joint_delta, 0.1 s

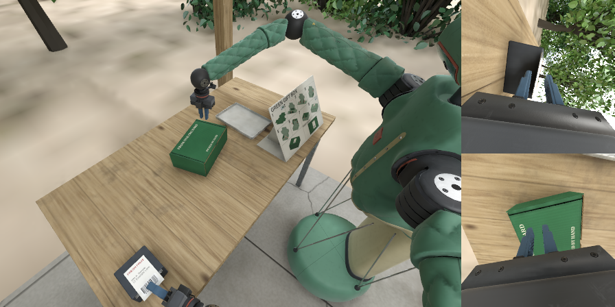R joints 108 28 -118 85 107 -71 -38, 891 -110 168, 3 0 -100, -100 1 -3, 18. L joints 86 89 -118 111 -59 -30 50, 726 622 78, 99 -8 -13, 13 -5 99, 28. Torso joints 617. Base. Camera 451 651 843, 24 -62 -74, -94 -35 -1

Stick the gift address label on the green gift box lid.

R491496508466514479470500 L499501500500498500502472 B500500500
